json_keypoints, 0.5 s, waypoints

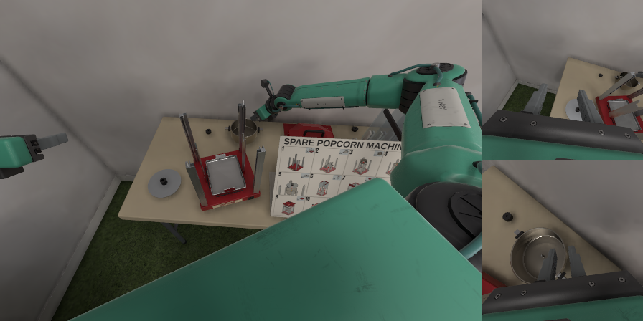R 708 -362 95, 58 25 -78, 40 -91 1, 22. L 550 245 369, 77 -28 -57, -34 -94 0, 54. Base. Head -24 54. Camera 122 -30 678, 54 -24 -81, -41 -91 0
{"right": {"points": [638.7, -391.6, 188.4, 699.5, -342.6, 94.9, 716.3, -380.6, 95.1]}, "left": {"points": [457.2, 278.4, 437.9, 537.3, 210.0, 369.4, 562.6, 280.0, 369.5]}, "base": [0.0, 0.0, 0.000], "head": [-0.418, 0.941]}

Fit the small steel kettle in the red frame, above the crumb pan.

{"right": {"points": [656.7, -386.2, 140.5, 718.4, -337.9, 47.2, 734.3, -376.3, 47.1]}, "left": {"points": [457.4, 278.5, 437.8, 537.5, 210.1, 369.4, 562.7, 280.0, 369.5]}, "base": [0.1, 0.0, 0.000]}
